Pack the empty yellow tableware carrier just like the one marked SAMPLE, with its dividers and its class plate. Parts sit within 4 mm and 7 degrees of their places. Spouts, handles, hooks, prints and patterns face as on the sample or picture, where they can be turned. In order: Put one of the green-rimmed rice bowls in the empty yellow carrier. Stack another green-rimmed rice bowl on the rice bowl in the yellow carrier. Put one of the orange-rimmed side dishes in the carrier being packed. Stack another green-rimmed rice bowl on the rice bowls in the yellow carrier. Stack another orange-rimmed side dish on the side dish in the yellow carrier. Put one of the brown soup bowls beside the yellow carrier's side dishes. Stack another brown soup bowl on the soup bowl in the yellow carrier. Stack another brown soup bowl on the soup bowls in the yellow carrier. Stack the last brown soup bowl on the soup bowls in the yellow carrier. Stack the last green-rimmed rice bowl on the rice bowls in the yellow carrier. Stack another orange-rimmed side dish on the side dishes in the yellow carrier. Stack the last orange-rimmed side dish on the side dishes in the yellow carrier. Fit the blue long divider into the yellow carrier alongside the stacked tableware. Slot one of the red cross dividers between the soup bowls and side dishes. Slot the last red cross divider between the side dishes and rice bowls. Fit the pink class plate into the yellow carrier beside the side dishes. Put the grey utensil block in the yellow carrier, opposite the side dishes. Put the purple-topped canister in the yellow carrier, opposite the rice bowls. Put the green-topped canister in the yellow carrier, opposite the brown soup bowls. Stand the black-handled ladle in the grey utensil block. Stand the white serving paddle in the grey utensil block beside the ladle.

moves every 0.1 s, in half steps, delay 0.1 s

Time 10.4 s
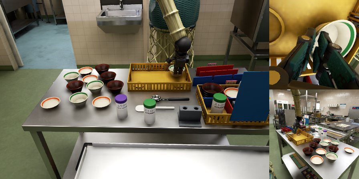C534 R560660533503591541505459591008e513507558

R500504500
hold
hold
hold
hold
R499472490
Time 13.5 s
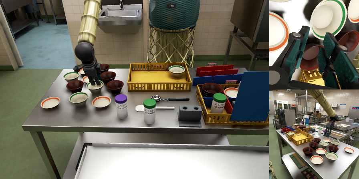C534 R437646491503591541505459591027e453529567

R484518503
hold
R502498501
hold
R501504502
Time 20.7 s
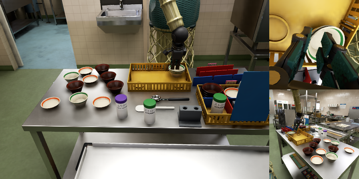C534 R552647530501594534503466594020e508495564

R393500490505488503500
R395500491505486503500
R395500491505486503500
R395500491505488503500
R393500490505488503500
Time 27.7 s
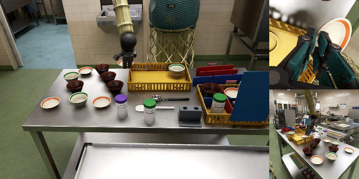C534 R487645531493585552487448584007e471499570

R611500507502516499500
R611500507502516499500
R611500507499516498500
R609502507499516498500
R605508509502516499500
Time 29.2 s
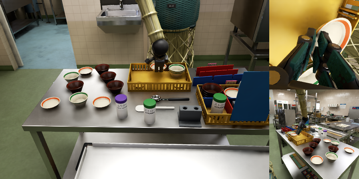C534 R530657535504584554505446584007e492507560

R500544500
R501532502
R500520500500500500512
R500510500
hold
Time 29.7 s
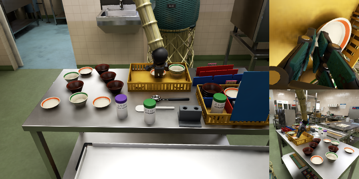C534 R530667534504584554505446584020e492517557

hold
hold
hold
hold
R500476485
R493452471
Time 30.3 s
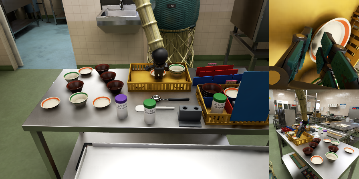C534 R530667534504584554505446584020e492515557

R466444470498502501500
R433450478498504501504
R411460487498504501500
R404470493498504501504
R403472496498504501500
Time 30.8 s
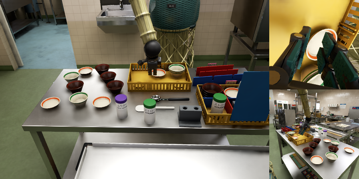C534 R517654528505585552507447585024e484508562

R403474496496506501500
R400476494
R401478496499504502503
R400482494499506502500
R400486494496506501500
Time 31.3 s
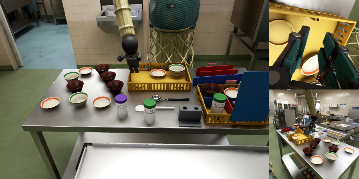C534 R487647526507586550512450586028e465502571

R399492497496504501500
R399496497497504503500
R398500495499504502500
R400500494498504501500
R398500495496504501500
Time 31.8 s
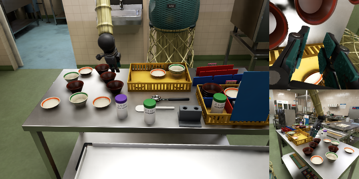C534 R462646525509588547516452586028e454503576

R399500497497504503500
R401500496497506503500
R400500494496506501500
R400500494496504501500
R399500497498504501500
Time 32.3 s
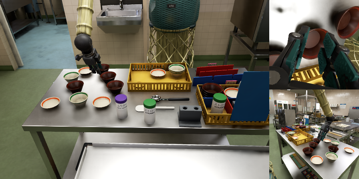C534 R433646523511589544521455587028e441509582

R399500497498506501500
R399500497497506503500
R400500494497504503500
R400498494496504501500
R401502496496504501500
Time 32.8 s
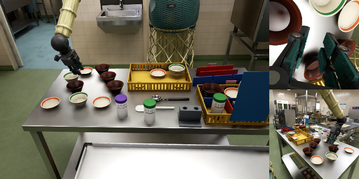C534 R404646521512590541525457587028e431518586

R408506498497504503500
R435518505499504502500
R465528508
R488518508
R499504502
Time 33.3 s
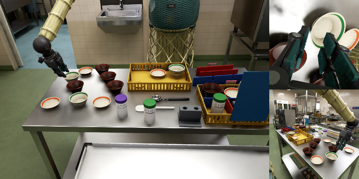C534 R383650522514591539529459586028e425531587

hold
hold
hold
hold
hold
R504496499
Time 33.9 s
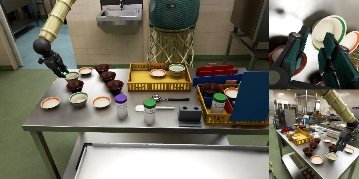C534 R383651522513591539529459586028e425531587

hold
hold
hold
R505522511
R508542519
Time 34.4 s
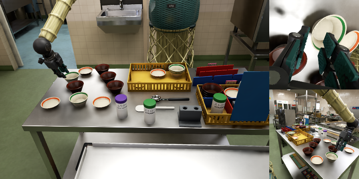C534 R383651522513591539529459587028e425531587

R506546521
R505540517
R506532515
R507522510
R504510505
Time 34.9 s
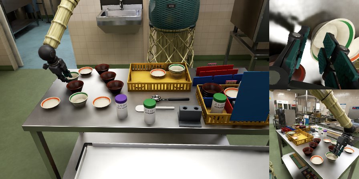C534 R385663527513591539529459586028e424535587

hold
hold
R502498501500500500472
hold
hold
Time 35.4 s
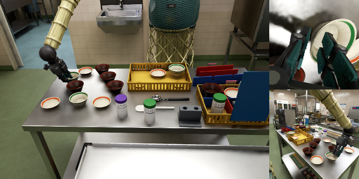C534 R385663527513591539529459586014e424535587

hold
hold
hold
R502474499
R508450500
R538440501
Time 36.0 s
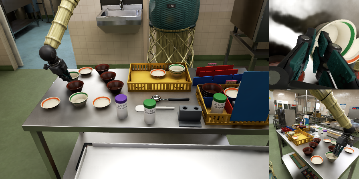C534 R385661527513591539529459586008e424534588

R573448506500500500500
R593458504
R601466501500498500500e523436506
R602468501e526440503
R601470503
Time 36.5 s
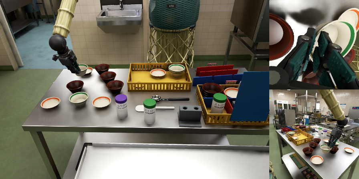C534 R407648528512592538528460587008e430511590

R603472503499500498500
R605474502
R603476503500500500500
R603480503
R603484503500498500500
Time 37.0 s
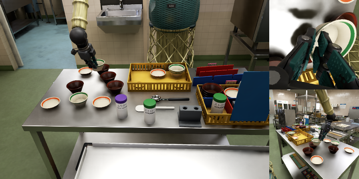C534 R435641529512592537528461588008e440498588

R603488503
R604492500
R605496502499500498500
R605498502498500499500
R605498502
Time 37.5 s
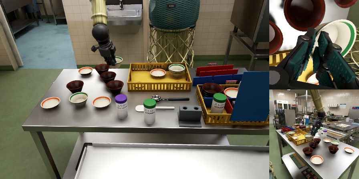C534 R464639530511592537527461588008e453491584

R606498504500498500500
R603498503
R603498503
R605500502498500499500
R603500503
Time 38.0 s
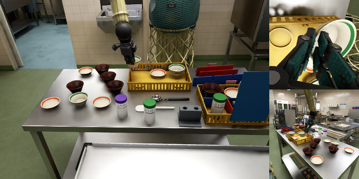C534 R493639531510593536526462589008e469487578

R604498505
R605498502500498500500
R605500502
R606500504
R604500505498500499500
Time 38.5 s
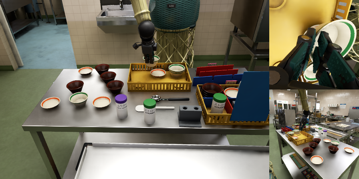C534 R519639532509593536525463590008e484486573

R601498503
R603498503
R603502503500498500500
R597508503
R571520502
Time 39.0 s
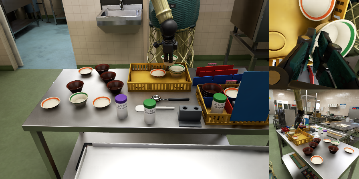C534 R548639533509593535524464590008e502486569

R540528501
R516520499
hold
hold
hold
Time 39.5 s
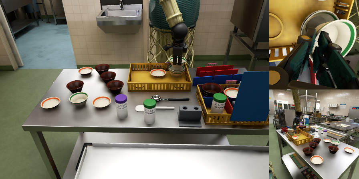C534 R558644534509593535524464590008e510491566

hold
hold
R498500501
R498500501
R498500501
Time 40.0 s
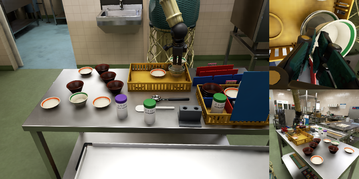C534 R558644534509593535524464590008e509490566

hold
hold
hold
R501520502
R501538502
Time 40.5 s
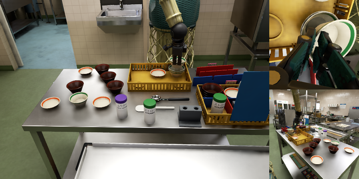C534 R558644534509593534524464590008e509491566

R500540500
R500532500
R500524500
R500516500498500499512
R500508500
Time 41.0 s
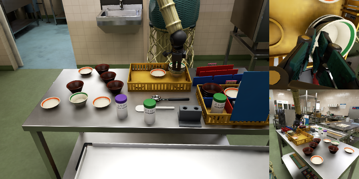C534 R558654534510593534524464590008e510498562

R498502501500500500500
hold
hold
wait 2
R497472490
R489448483
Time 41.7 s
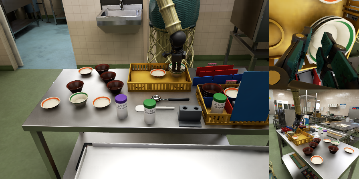C534 R558654534510593534524464590020e510498562

R457452488500498500500
R424470497502496499500
R404490501504498499500
R397502505506496500500
R397506510
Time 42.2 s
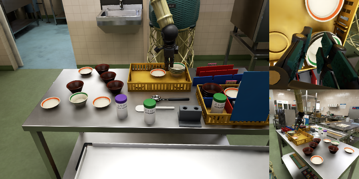C534 R543645531510593535522464590020e498492567

R397506512504496501500
R395506512504496501500
R395506510504496501503
R397506510504496501500
R397506510504494501500
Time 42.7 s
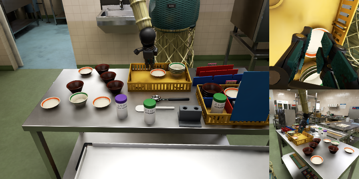C534 R511647534508591540519459589023e476493571

R398506509504494499500
R397506510504496499500
R397506510504496501500
R397506510504496501500
R398504509504496501500
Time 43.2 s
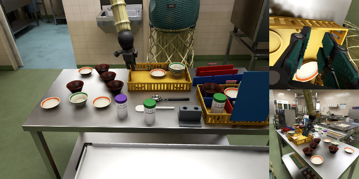C534 R482649537507590544514456588023e459497576

R397504510502496501500
R397506510502496501500
R397506510504496501500
R397506510504494501500
R397506510504494501500
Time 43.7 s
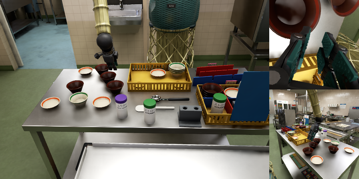C534 R456650539506588547512453587023e448500581

R397506510504496501500
R398506509504496501500
R398506509504496499500
R397506512504496499500
R397508512502496501500
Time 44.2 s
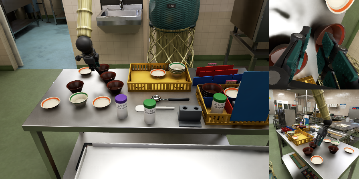C534 R426652541505586551508449586023e436508586

R404510514502496501500
R432520518502496501500
R464526519502498501500
R487518512
hold
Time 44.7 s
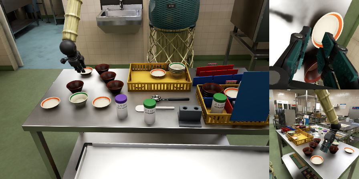C534 R404657546504584553505446584023e428517589

R502498499
hold
hold
hold
R504498499
hold
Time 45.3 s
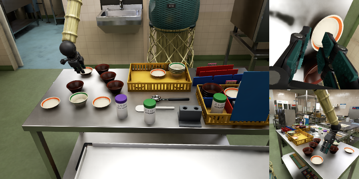C534 R404657546504585553505447584023e428517589

hold
R502498501
hold
hold
R502518514
R504538526
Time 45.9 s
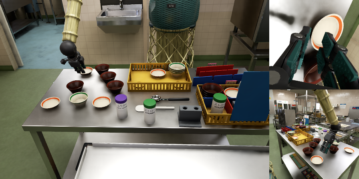C534 R405659547504585553505447584023e428517589

R502544529
R501538525
R502530520
R502520514
R502508508
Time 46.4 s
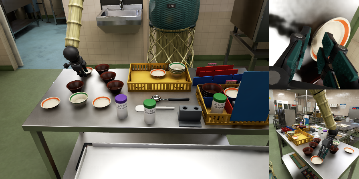C534 R405668553504585553505447584023e427522589

hold
hold
R502500499500500500477
hold
hold
hold
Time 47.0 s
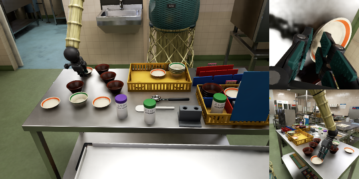C534 R405669553504585553505447584008e427522588

hold
hold
R502474499
R502446499
R502416499
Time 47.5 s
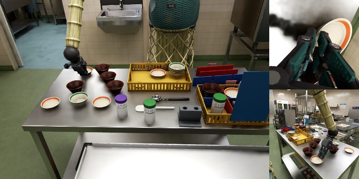C534 R405667553504585553505447584007e427520589

R508400500
R534408496
R564430491500500500500
R588460486
R603484482500500500500
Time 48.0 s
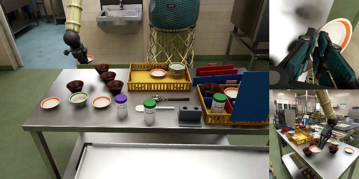C534 R415644552503585552505448585007e433499594

R608498483
R608500483498500499500
R608500485e536486481
R608498483498502499500
R606498483498502499500
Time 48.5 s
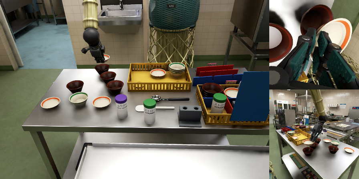C534 R444643548503586551505449586007e445494587

R608498483498500499500
R608500485498500501500
R606500483498500501500
R608500483498500499500
R606500483498500499500
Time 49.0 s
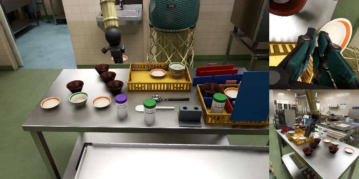C534 R474643543503587549505451587007e460492579

R606500485498500499500
R606498485498500499500
R606498483498502499500
R607498481496502499500
R607500481
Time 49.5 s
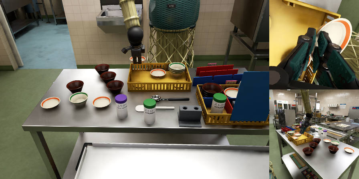C534 R500643539503588547505453588007e473491573

R606500483
R600508485498500501500
R590520486
R554538492498500499500
R516546497
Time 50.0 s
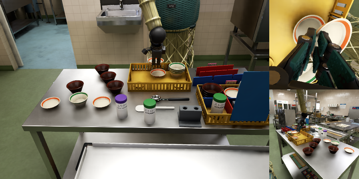C534 R528645535502589546506454589007e491494567

R498530501
R496510501
hold
hold
R498522501499500498500
